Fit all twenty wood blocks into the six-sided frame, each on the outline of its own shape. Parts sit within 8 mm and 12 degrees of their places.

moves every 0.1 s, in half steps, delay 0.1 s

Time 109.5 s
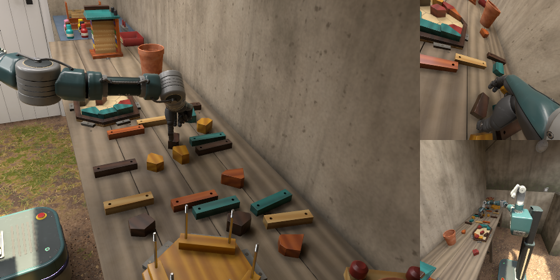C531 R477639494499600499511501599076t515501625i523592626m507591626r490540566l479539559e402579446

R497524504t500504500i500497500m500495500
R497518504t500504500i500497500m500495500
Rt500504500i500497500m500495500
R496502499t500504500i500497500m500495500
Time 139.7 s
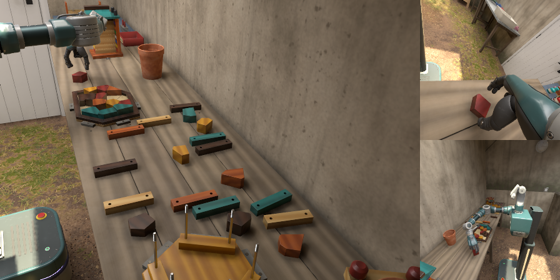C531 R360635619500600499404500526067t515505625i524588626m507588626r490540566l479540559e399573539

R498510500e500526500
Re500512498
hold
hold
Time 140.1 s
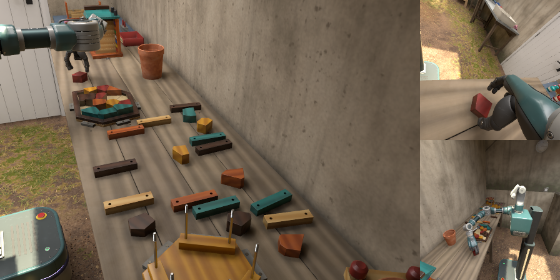C531 R360637620499600499404500526067t515505625i524588626m507588626r490540566l479540559e399576538

hold
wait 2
R500500498
hold
hold
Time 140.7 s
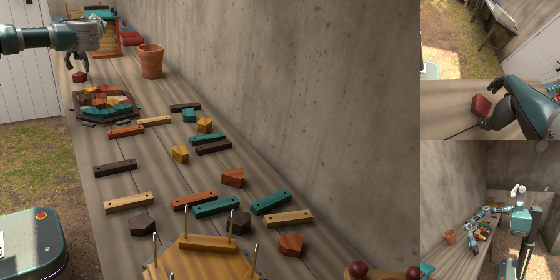C531 R360637619500600499404500526067t515505625i524588626m507588626r490540566l479540559e399576538

hold
R498504500t500504500i500496500m500495500
R498512500500502500500e498520502
R498518500t500504500i500496500m500495500e498528500
R498522500500502498500t500504500i500496500m500495500e498526498
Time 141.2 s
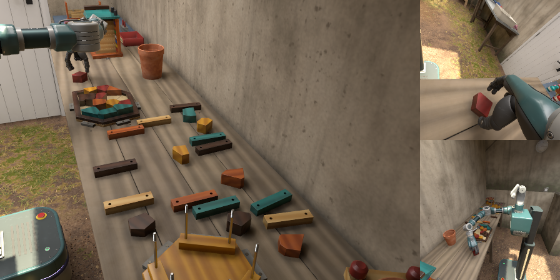C531 R360638619499600499404500527061t515508625i524585626m507584626r490540566l479540559e399578538

R498520500t500504500i500495500m500495500e496528501
R498514500t500504500i500495500m500495500e496524499
R498508500t500504500i500495500m500494500
Rt500504500i500495500m500494500
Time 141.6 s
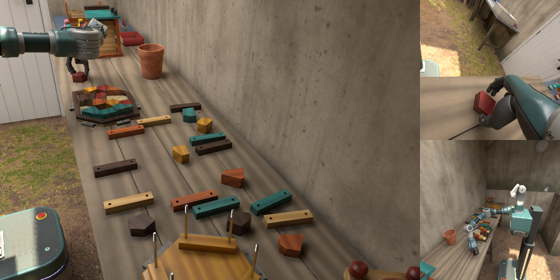C531 R360642619500600499404500528051t515512625i524579626m507578626r490540566l479540559e399583538

Rt500504500i500494500m500494500
Rt500504500i500494500m500494500
Rt500505500i500494500m500494500
Rt500501500i500498500m500499500
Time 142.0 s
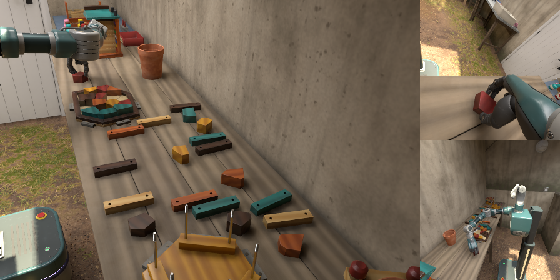C531 R360642620500600499404500528040t515516625i524572626m507570626r490540566l479540559e399583538

Rt500506499i499498499m500498499r500500499
Rt500511498i499496499m499496498r500500497l500500498
Rt501512498i499495499l501500497
Rt501512498i500493499m500494498r500500497
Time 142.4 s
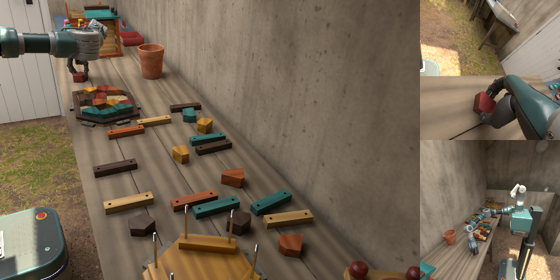C531 R360642619500600499404500528039t515517624i524572626m506570626r490540565l479540559e399583538

Rr500500497l501501498
Rr500500497l500500498
Ri499494499r500500497l500500498
R498498500
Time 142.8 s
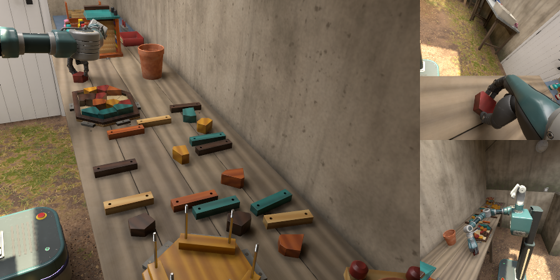C531 R360642619500600499404500528038t515517624i524571626m507570625r490540560l479540555e399583538

R498486500r500501497l500501498
R498472498500502500500
R499454494500508500500
R502442490500516500500r499501499l500501498
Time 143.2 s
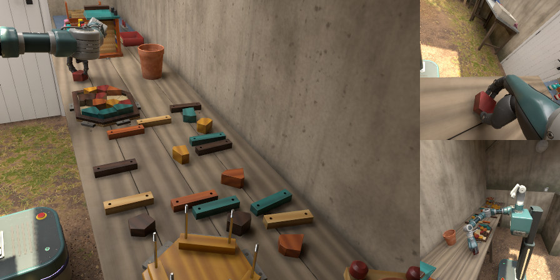C531 R360640619500600499404500528038t515518624i524571626m507570625r490541558l479541553e399582537

R510442481500530500500e528460460
R518452469500546500500e538454440
R524470458500556500500r500501499e541458424
R527486452500562500500e536458419
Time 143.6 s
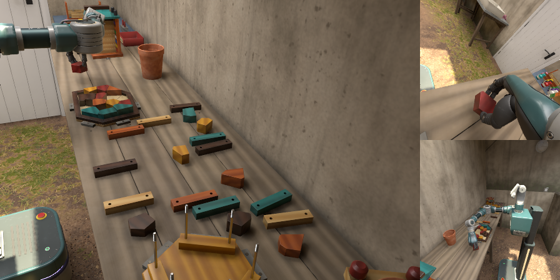C531 R363628615500600499415501552038t515518624i524571626m507570625r490542557l478542551e407572525

R527492452500564500500
R527496452500562502500
R527496452500562502500
R527496452500564500500
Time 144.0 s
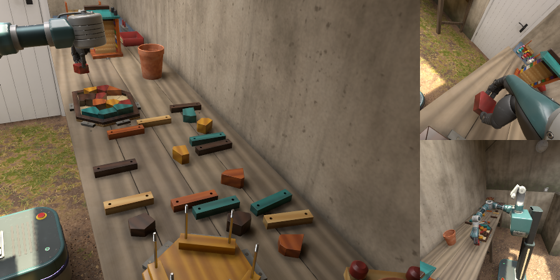C531 R370627604500600499447500585038t515518624i524571626m507570625r490542556l478542551e412561508

R525496452500564500500
R525496452498562500500
R527498452498564500500
R527498452500564500500
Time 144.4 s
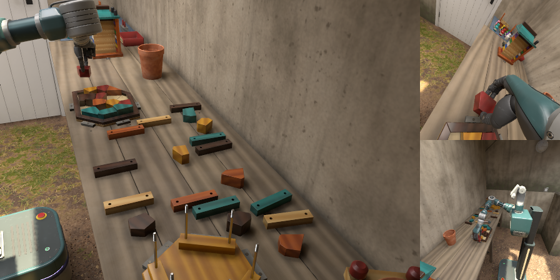C531 R375626595500600499484501599038t515518624i524571626m507570625r490542556l478542551e412553500

R527498452500564500500
R527498452500564500500
R527500454498564500500
R527500454498564500500
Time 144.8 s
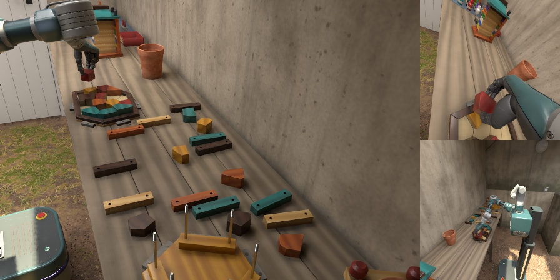C531 R382625583500600500536500593038t515518624i524571626m507570625r490542556l478542551e412554490

R527500454498564500500
R527500452498564500500
R527500452498562500500e500498498
R525502452498562500500e502496500
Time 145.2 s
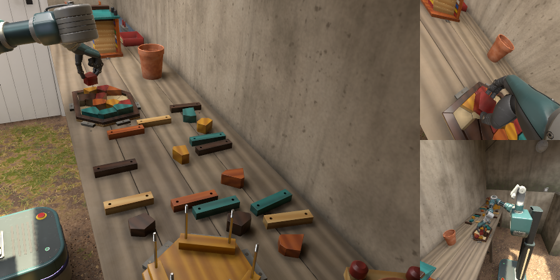C531 R388625573499600499574501568038t515518624i524571626m507570625r490542556l478542551e413554488

R525502452498564500500e502500502
R525504452498564500500e502504502
R527504452498564500500e499502504
R527504452498564500500
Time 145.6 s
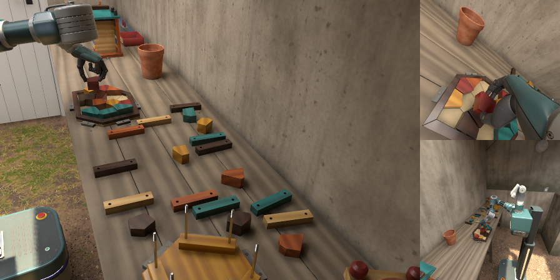C531 R395626563499600500596501528038t515518624i524571626m507570625r490542556l478542551e413555488

R527504452498564500500
R527502452498564500500t502511498m499494498r500501500
R525502452498562500500e499494494
R525504452498562500500e494474497
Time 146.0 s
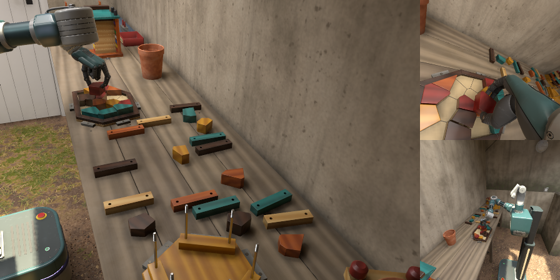C531 R401626552499600499598501481038t516517624i524571626m506570625r490543556l478542551e413556487

R525504454500562500500e493466495
R527502456500562500500e494476491
R523504464500556500500e498490491
R516508470498548500500e498490500
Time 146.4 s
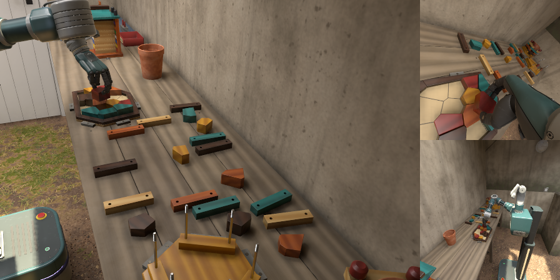C531 R407627542499600500580500440038t516517624i524571626m506569625r490543556l478542551e412551486

R507510483498532500500e497486507
R501508492498516500500e499496504
R498504498500506500500e500502498
hold
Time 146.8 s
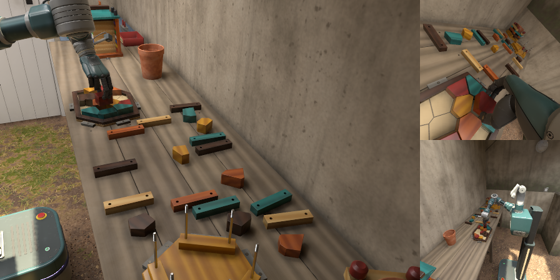C531 R409629539499600499567500425038t516517624i524571626m506569625r490543556l478542551e412549486

Rt500511499
R498498502
hold
hold
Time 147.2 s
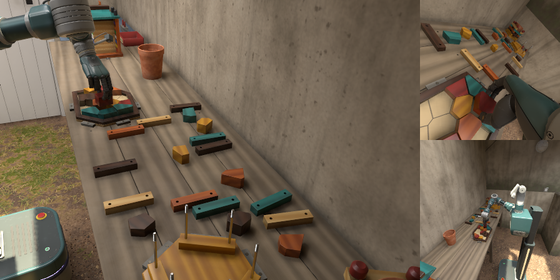C531 R409629539499600499566500425038t515517624i524571626m506569625r490543556l478542551e411549486

R498498502
R497498504
hold
R496498501
hold
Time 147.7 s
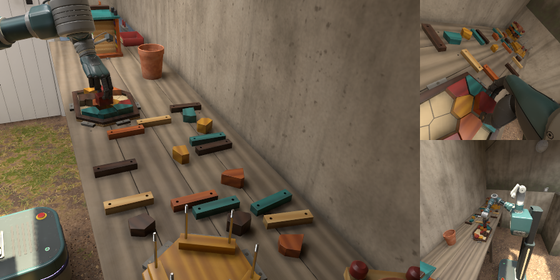C531 R409629539499600499566500425038t515517624i524571626m506569625r490543556l478542551e411549487

hold
R498500502
R496504501500500498500
R496508499
R496508499
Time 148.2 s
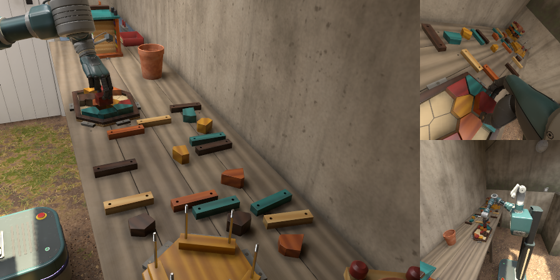C531 R409630539500600499566500425038t515517624i524571626m506569625r490543556l478542551e412550487

R496508499
R498510502
R498510502
R498510502
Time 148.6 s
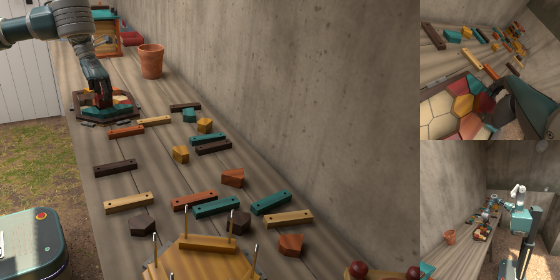C531 R409632539500600499566500425038t515517624i524571626m506569625r490543556l478542551e412551487

R496510501
R496510499
R498510500
R498510500
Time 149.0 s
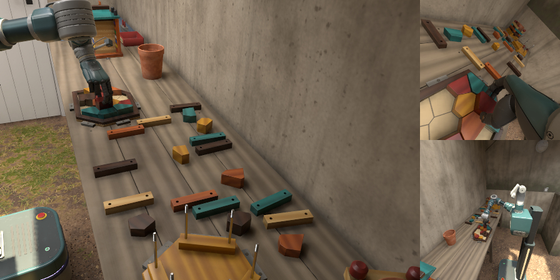C531 R408634539500600499567500425038t515517624i524571626m506569625r490543556l478542551e412553488

R498510502
R498508502
R498508502
R496508501
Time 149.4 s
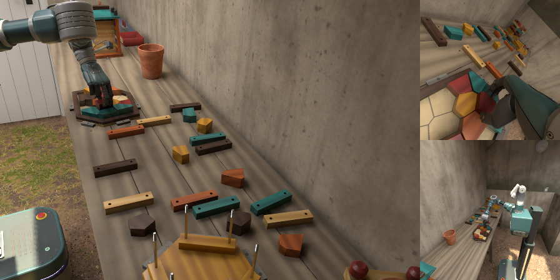C531 R409637539500600499566500425038t515517624i524571626m506569625r490543556l478542551e413554488

R496508499
R498508500
R498506500
hold
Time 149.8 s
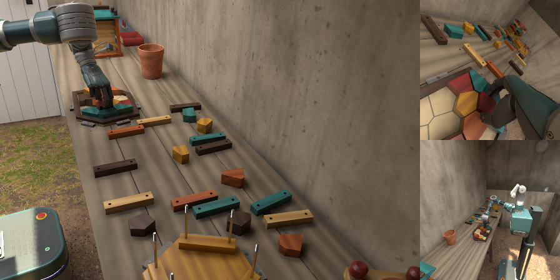C531 R409639539500600499566500425038t515517624i524571626m506569625r490543556l478542551e413555489

hold
Rt500506499i500497499m500498499
Rt500499500i500499500m500499500
Ri500501500m500501500
Rt500499500i500502500m500502500
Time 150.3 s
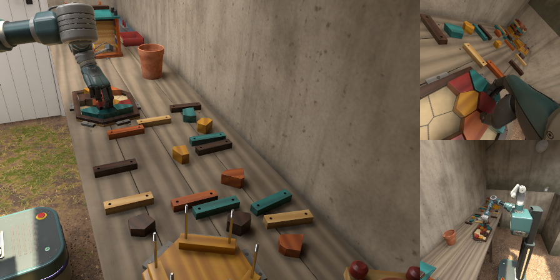C531 R408639539500600499566500425040t515516624i524571626m506570625r490543556l478542551e413555489

Rt500499500i500503500m500503500
Rt500497500i500504500m500503500
hold
Ri500503500
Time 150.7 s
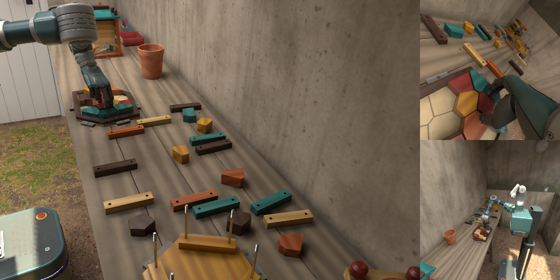C531 R408639539500600499567500425045t515514625i524575626m506573625r490543556l478542551e413555489

Rt501500500m500501500
Rt500502500
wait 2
R496488501t500496500i500507500m500509500r500500503l500499501
R496474499500502500500t500489500i500512500m500514500r500500504l501498505
R502466490500504500500t500485500i500516500m500518500r500499504l500499504
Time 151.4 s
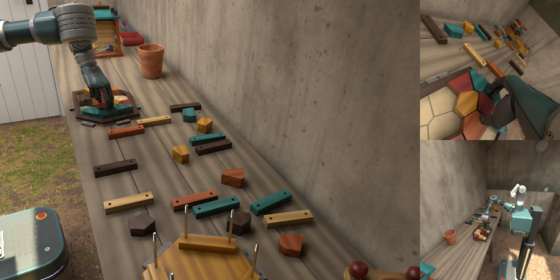C531 R408637539500600499566500425053t515512625i524581626m506579625r490543558l478541552e413554488

R508466477500508500500t500488500i500512500m500514500r500496505l500499503
R519474451500516500500m500508500r500497504l501498503e492484444
R531484424500522500500r500498503e488494421
R542488398500528500500r500500502l501499502e479498394
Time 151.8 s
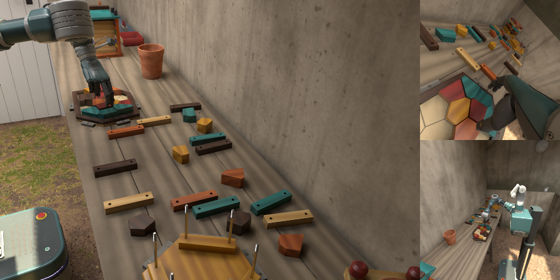C531 R412631531499600500560500420082t515498625i524595626m506595626r490539564l479538557e411551477

R547488383500530500500
R550488375498530500500r500501501l500501501
R550488373498530500500r500501501
R552490375498532498500l500501501e449524393
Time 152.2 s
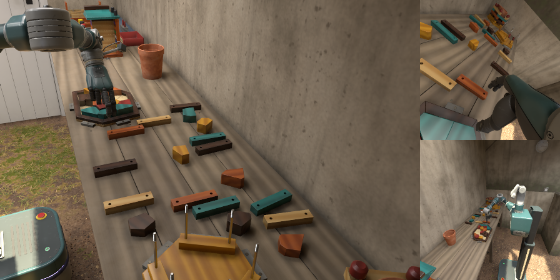C531 R422629506499600500541500409083t515498625i524595626m506595625r490540565l479539558e403554451

R550492375498532498500l500500501e445522404
R550494375498532500500l500500501e446526419
R552496375498530500500e448532429
R552498373498530500500e452528442
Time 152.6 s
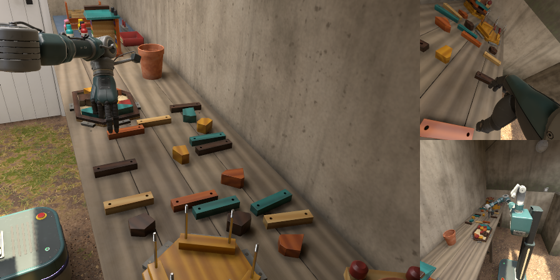C531 R433628480499600500519500402083t515498625i524595626m506595625r490540566l479539559e391559433

R552498375498532498500e461532456
R552500375498532498500e468532465
R552502373498530498500
R552504375498530498500
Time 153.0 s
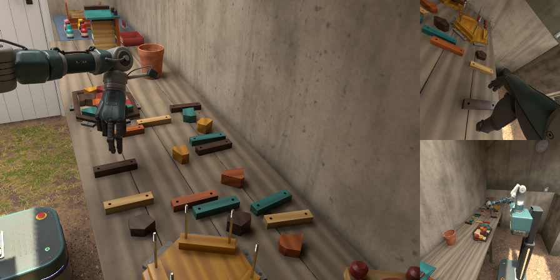C531 R444628453498600500496500400083t515498625i524595626m506595625r490540566l479539560e384565425

R552506375498532498500
R552506375498532498500
R553506380498530498500
R549508391496528497500
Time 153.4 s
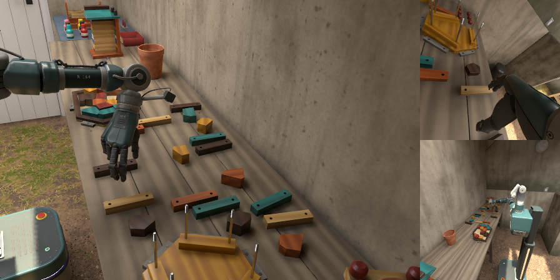C531 R455630426498600500473500404083t515498625i524595626m506595625r490540566l479539560e385566426

R542510406496526497500
R531514433498520498500
R520518461498514498500
R509518485
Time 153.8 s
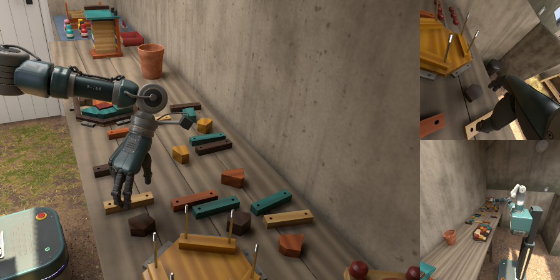C531 R463633407498600500457499410083t515498625i524595626m506595625r490540566l479539560e393567433

R502514498
R498508502
hold
R497498504
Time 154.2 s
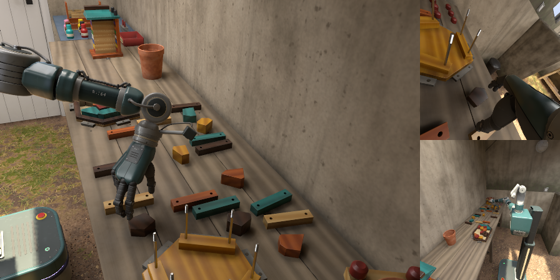C531 R464636406499600499456499410083t515498625i524595626m506595625r490540566l479539560e394568435

hold
hold
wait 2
R494496501
hold
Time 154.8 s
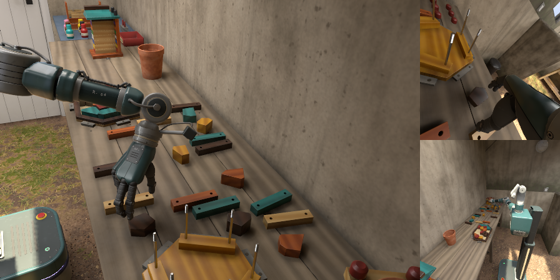C531 R464636406499600499456499410083t515498625i524595626m506595625r490540566l479539560e394568434

hold
hold
R496490501t500504500i500496500m500495500
R497482504
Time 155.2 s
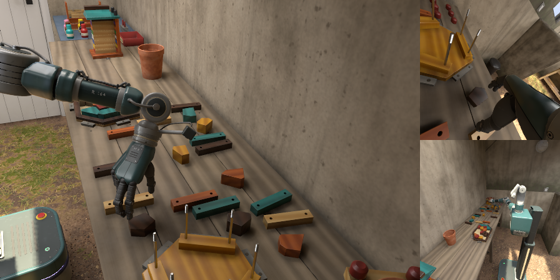C531 R464636406499600499456499410081t515499625i524594626m506594626r490540566l479539560e393567434

R500476512500496500500t500504500i500496500m500495500
R503476525500488500500t500503500i500496500m500496500
R511482549500476500500t500504500
R519488575500466500500i500497500
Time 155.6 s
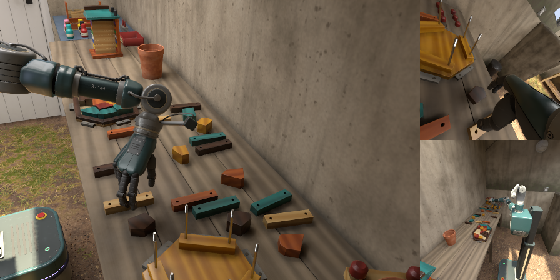C531 R465632410499600499461499408071t515503625i524589626m506589626r490540566l479539560e393566434

R528490599500458500500i499500500m500498500e510486514
R533488614500454500500t500506500i500497500m500496499r500500498l500500498e520486524
R536488623500454500500t499500500i500501500m500499500r500499500l501500500e526486533
R536492625500454500500t500504500i500498500m500498500r500500499l500500499e531488540
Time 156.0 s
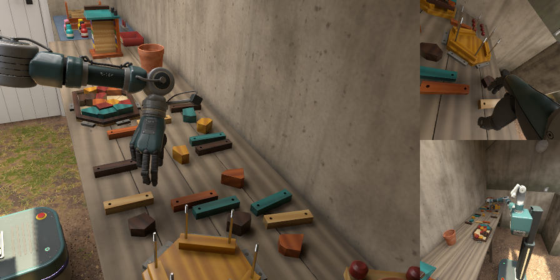C531 R473630434499600499495499400063t515508625i524587626m506585625r490540565l479539559e396563437

R538492623500452500500t500498500i500501500m500502501r500500501l500500501e530486544
R536494623500452500500m500502500
R536496623502452500500
R536498623502454500500
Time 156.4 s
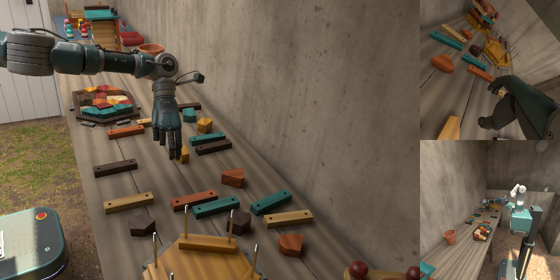C531 R481629460499600499530499405066t515506625i524588626m506587625r490540566l478539559e402561447

R538498623500454498500
R536500623500454498500e531496565
R536502623500452498500e530498569
R536504623500452500500e524502570
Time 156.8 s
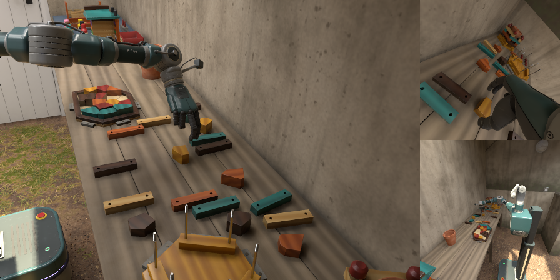C531 R490630486499600498561499420066t515506625i524588626m506588625r490540566l478539559e408560460

R536506621502454500500
R537506619502454498500
R532508610500454498500
R527510595500458498500
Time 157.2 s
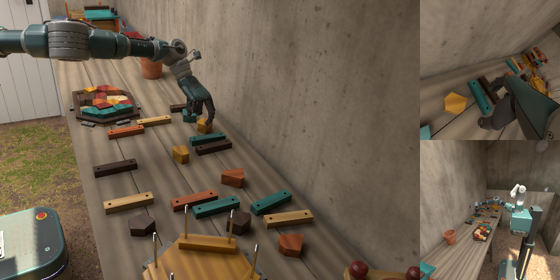C531 R498632511499600499584500445066t515506625i524588626m506588625r490540566l479539559e413562475

R520514569500468498500
R511520541500480498500
R503520517500490498500
R499514504
